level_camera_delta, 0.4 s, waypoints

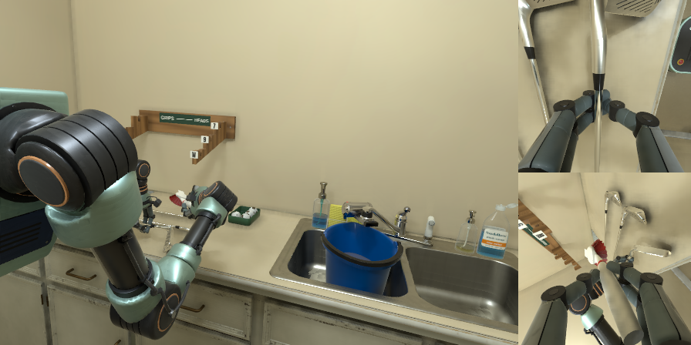R -211 324 955, -52 34 78, -11 88 -46, 6, tips 0 -13 144, 12 11 146, -12 9 146. L -395 467 1055, 5 99 13, -33 14 -93, 0, tips 0 2 142, 12 -1 144, -12 0 144. Base. Camera 510, 1 21 98, 100 -6 0

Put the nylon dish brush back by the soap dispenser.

R500500500500500500494t500522489i500477487m500482491 L504525511500499500500t500494497i500504498m500506497 B500500500
